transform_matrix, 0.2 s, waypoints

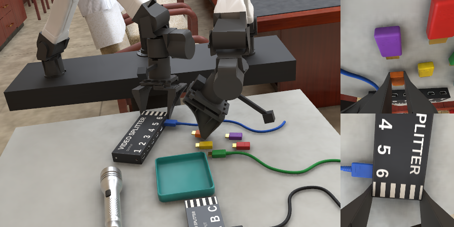R 334 22 19, 20 -8 -98, -32 -95 0, 70. L 441 146 14, -15 -58 -80, 97 -23 -1, 19. Camera 1270 110 513, -88 -5 -47, 1 99 -11
right matrix: 0.924 -0.323 0.205 0.334 -0.315 -0.946 -0.075 0.022 0.218 0.005 -0.976 0.019; gripper: 0.070
left matrix: 0.178 0.973 -0.146 0.441 0.781 -0.230 -0.580 0.146 -0.598 -0.011 -0.801 0.014; gripper: 0.019

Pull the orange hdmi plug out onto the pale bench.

right gripper: 0.060
left matrix: 0.175 0.974 -0.144 0.441 0.778 -0.226 -0.586 0.146 -0.604 -0.009 -0.797 0.014; gripper: 0.009
